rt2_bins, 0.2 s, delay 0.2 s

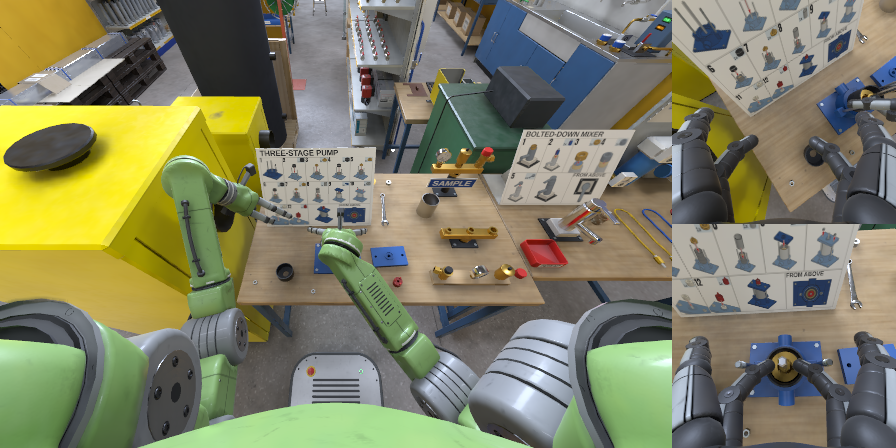R 483 -7 146, 64 1 -77, 0 -100 -2, 126, tips 18 -89 140, 18 84 142, -18 18 147, -18 -19 147. L 527 214 231, 41 -29 -86, -57 -82 0, 126, tips 18 85 141, 18 -84 142, -18 -39 147, -18 39 147. Base. Head 0 55. Camera 104 1 753, 57 0 -82, 0 -100 0

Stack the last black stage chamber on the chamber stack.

0 124 128 131 128 128 133 0 128 136 131 128 122 130 128 139 128 128 118 128 128 128 128 128 128 128 0 128 128 128 128 128 128 128 128 128 128 128 128 128 128 128 128 128
